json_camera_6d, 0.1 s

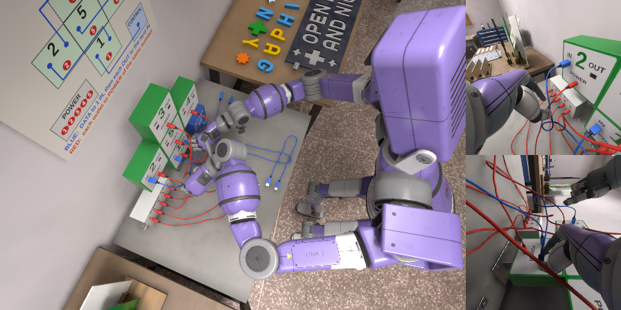R -162 -46 1058, -81 6 58, -33 77 -54, 1, tips 12 35 124, 17 57 126, 7 45 63, -11 43 56. L -146 88 925, -38 13 92, 54 -77 33, 12, tips 15 -27 124, 15 -66 125, 6 -43 74, -10 -40 66. Base. Camera 1094, -1 -36 -93
{"right": {"position": [-0.162, -0.046, 1.058], "rotation": [0.482, 0.634, 0.605, -0.330, 0.771, -0.545], "gripper": 0.001, "thumb": [0.012, 0.035, 0.124], "index": [0.017, 0.057, 0.126], "middle": [0.007, 0.045, 0.063], "ring": [-0.011, 0.043, 0.056]}, "left": {"position": [-0.146, 0.088, 0.925], "rotation": [-0.752, -0.621, -0.223, 0.540, -0.773, 0.333], "gripper": 0.012, "thumb": [0.015, -0.027, 0.124], "index": [0.015, -0.066, 0.125], "middle": [0.006, -0.043, 0.074], "ring": [-0.010, -0.040, 0.066]}, "base": [0.000, 0.000, 0.000]}

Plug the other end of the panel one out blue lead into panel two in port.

{"right": {"position": [-0.164, -0.050, 1.060], "rotation": [0.480, 0.635, 0.605, -0.333, 0.770, -0.544], "gripper": 0.000, "thumb": [0.018, 0.066, 0.110], "index": [0.022, 0.026, 0.109], "middle": [0.007, 0.045, 0.062], "ring": [-0.011, 0.043, 0.056]}, "left": {"position": [-0.147, 0.088, 0.925], "rotation": [-0.752, -0.620, -0.223, 0.540, -0.774, 0.332], "gripper": 0.012, "thumb": [0.015, -0.027, 0.124], "index": [0.015, -0.066, 0.125], "middle": [0.006, -0.043, 0.074], "ring": [-0.010, -0.040, 0.066]}, "base": [0.000, 0.000, 0.000]}
